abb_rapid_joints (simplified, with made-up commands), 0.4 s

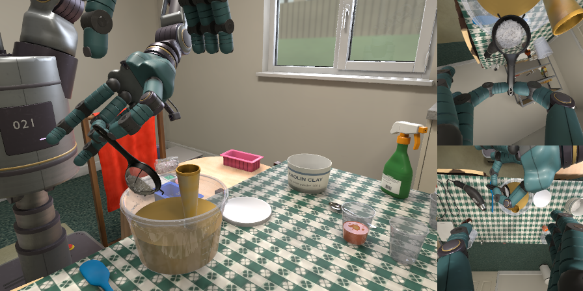R joints -22 48 3 74 -22 69 -56, 751 63 1208, 0 0 -100, 0 100 0, 202, tips 0 -119 232, 37 116 235, 0 116 235, -37 116 235. L joints 32 48 22 122 83 24 78, 648 -7 1035, 33 -80 -51, 93 18 32, 9, tips 0 22 208, 37 -145 221, 0 -16 210, -37 -145 220. Torso joints 212. Camera 1170 -269 1195, -64 70 -31, 74 67 -2
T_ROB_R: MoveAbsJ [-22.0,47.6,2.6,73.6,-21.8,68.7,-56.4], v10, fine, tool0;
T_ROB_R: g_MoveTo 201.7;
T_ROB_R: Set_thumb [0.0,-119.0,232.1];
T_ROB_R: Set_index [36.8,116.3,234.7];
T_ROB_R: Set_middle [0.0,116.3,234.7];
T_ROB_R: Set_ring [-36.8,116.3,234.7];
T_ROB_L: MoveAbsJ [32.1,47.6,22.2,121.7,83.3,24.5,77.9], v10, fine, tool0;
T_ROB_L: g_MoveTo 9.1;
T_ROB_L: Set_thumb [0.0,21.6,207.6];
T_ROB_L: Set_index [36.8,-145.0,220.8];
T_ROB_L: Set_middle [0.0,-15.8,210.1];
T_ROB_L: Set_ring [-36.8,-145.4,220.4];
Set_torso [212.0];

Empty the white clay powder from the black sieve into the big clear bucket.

T_ROB_R: MoveAbsJ [-22.0,47.6,2.6,73.5,-21.8,68.8,-56.4], v10, fine, tool0;
T_ROB_L: MoveAbsJ [42.7,55.2,20.7,116.0,76.0,45.6,85.7], v150, fine, tool0;
T_ROB_L: g_MoveTo 0.0;
T_ROB_L: Set_thumb [0.0,19.6,206.8];
T_ROB_L: Set_middle [0.0,-11.8,208.0];
T_ROB_L: Set_ring [-36.9,-146.0,220.6];
